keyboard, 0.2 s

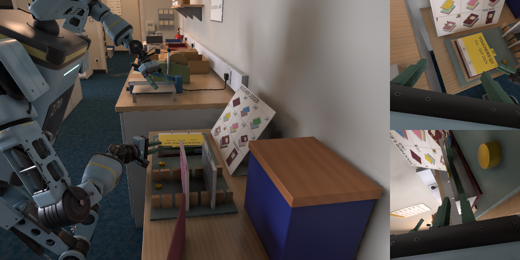R -156 530 1004, 65 18 74, -12 98 -14, 20. L -162 326 1274, 60 76 -25, -38 0 -92, 110. Base. Camera 591, 0 41 91, 100 -1 0

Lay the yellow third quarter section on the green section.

R> a6 s10 e2 x1
